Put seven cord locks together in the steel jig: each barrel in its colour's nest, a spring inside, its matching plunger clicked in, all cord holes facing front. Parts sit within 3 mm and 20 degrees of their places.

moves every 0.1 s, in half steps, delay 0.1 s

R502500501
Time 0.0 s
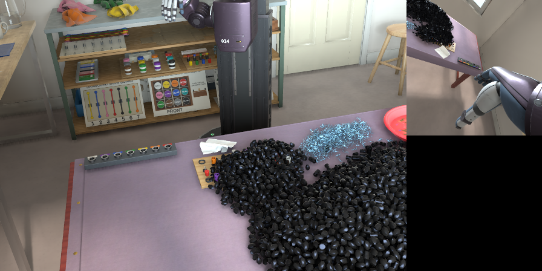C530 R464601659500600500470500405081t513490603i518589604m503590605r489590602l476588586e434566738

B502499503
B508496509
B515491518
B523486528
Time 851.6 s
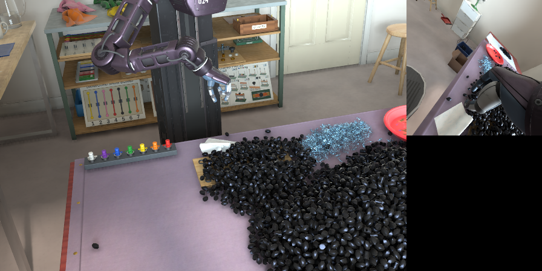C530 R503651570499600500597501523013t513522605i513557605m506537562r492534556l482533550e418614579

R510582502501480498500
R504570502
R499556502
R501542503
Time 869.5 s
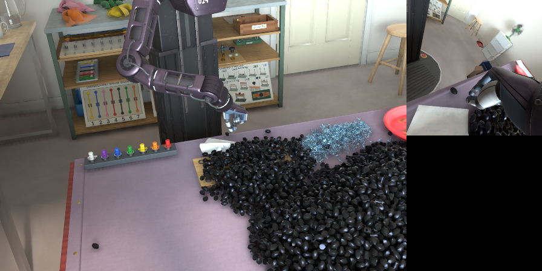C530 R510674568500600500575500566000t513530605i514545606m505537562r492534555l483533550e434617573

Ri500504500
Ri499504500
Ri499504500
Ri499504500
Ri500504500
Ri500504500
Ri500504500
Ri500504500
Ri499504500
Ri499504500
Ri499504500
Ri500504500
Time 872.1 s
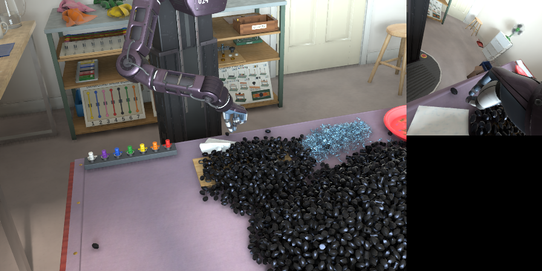C530 R509674568500600500575500566000t513530605i514545606m505537562r492534555l483533550e433617573

R478502526500504500500i500504500
R477502529500504500500i499504500
R477502527500504500500i499504500
R477502527502504501500i499504500
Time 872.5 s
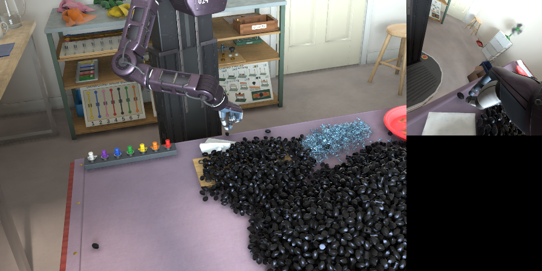C530 R505675573500600500577500564000t513530605i514545606m505537562r492534555l483533550e427617576

R482504523502504501500i500504500
R488508517500504500500i500504500
R493514512i500504500
R493514510500502500500i499504500
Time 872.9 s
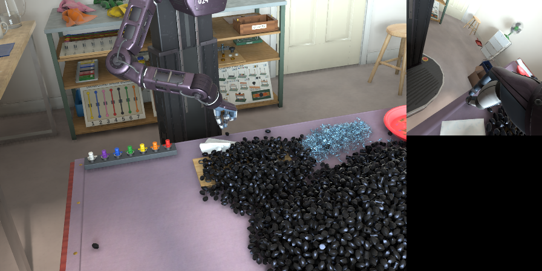C530 R502676577500600500579500562000t513530605i514545606m505537562r492534555l483533550e424617579

R494516508i499504500
R498516506i499504500
R501516503i500504500
R502514501i500504500
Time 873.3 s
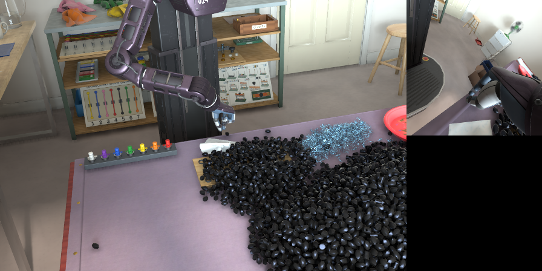C530 R501679578500600500579500561000t513530605i514545606m505537562r492534555l483533550e424618580

R503510497i500504500
R508504492i499504500
R511500489500498500500i499504500
R511500489500496500500i499504500
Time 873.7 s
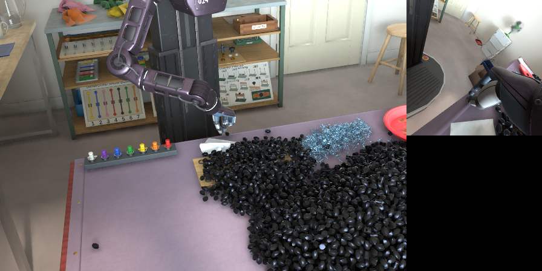C530 R501681577500600500579500561000t513530605i514545606m505537562r492534555l483533550e425618580

R511500489500496500500i500504500
R512500488500496500500i500504500
R512500488499492502500i500504500
R514500487499484502500i499504500
